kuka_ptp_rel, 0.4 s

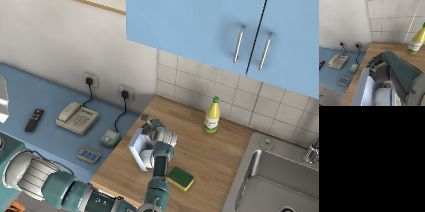R joints 25 74 -24 104 99 -46 27, 536 -263 1043, 1 67 -74, 100 -2 0, 0, tips 15 40 123, 27 51 124, 7 53 125, -10 43 56, -22 41 51. Torso joints 741. Camera -319 -710 2096, 67 30 -68, 44 -90 4

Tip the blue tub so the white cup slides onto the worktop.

PTP_REL {A1 -9.47, A2 -1.81, A3 8.53, A4 -11.16, A5 25.29, A6 -2.19, A7 -18.76}
SET_thumb({thumb_x 1.6, thumb_y 5.8, thumb_z -5.4})
SET_index({index_x -0.8, index_y -2.7, index_z -2.3})
SET_middle({middle_x -0.4, middle_y -3.0, middle_z -2.5})
